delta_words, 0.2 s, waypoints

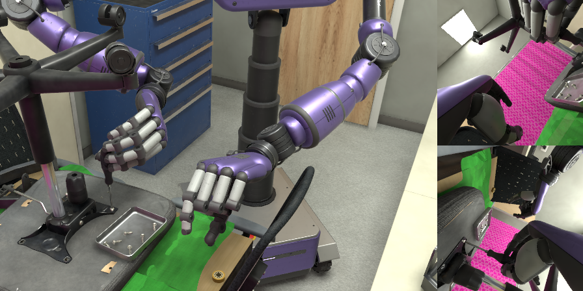R -272 697 1075, -69 20 -70, 70 -7 -71, 26, tips 25 55 218, 38 106 219, 7 109 219, -21 102 213, -48 106 191. L -25 759 866, -33 66 -68, 53 72 44, 45, tips 27 -33 218, 27 -132 220, 11 -76 130, -17 -70 116, -37 -68 104. Camera 1605, 1 52 86, 100 -2 0

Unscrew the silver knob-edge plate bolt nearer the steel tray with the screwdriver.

R left 4 down 2 ccw 11 close 15t503528492i498482493m500490496 L right 0t500500500i500501500m500500500r500499500l500499500
